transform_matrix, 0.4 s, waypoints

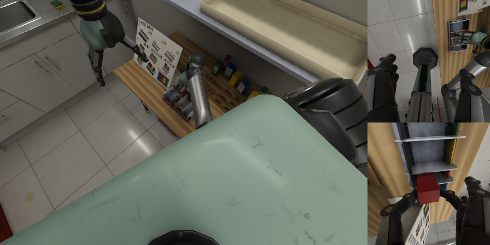R 568 -302 127, 20 22 -95, -28 95 16, 36, tips 0 -29 145, 23 79 145, 0 25 146, -23 78 145. L 484 -39 503, 0 0 -100, 0 -100 0, 126, tips 0 76 145, 23 -74 147, 0 -74 147, -23 -74 147. Base. Head -31 66. Camera 107 -32 819, 35 -21 -91, -52 -86 0
right matrix: -0.939 -0.276 0.204 0.568 -0.232 0.948 0.218 -0.302 -0.254 0.158 -0.954 0.127; gripper: 0.036; thumb: 0.000 -0.029 0.145; index: 0.023 0.079 0.145; middle: 0.000 0.025 0.146; ring: -0.023 0.078 0.145
left matrix: 1.000 0.000 -0.002 0.484 0.000 -1.000 0.001 -0.039 -0.002 -0.001 -1.000 0.503; gripper: 0.126; thumb: 0.000 0.076 0.145; index: 0.023 -0.074 0.147; middle: 0.000 -0.074 0.147; ring: -0.023 -0.074 0.147
base: 0.000 0.000 0.000
head: -0.543 1.151

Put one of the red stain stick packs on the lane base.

right matrix: -0.939 -0.276 0.204 0.567 -0.231 0.948 0.218 -0.304 -0.253 0.158 -0.954 0.115; gripper: 0.021; thumb: 0.000 -0.010 0.139; middle: 0.000 -0.001 0.137
left matrix: 1.000 0.000 -0.001 0.484 0.000 -1.000 0.000 -0.039 -0.001 0.000 -1.000 0.503
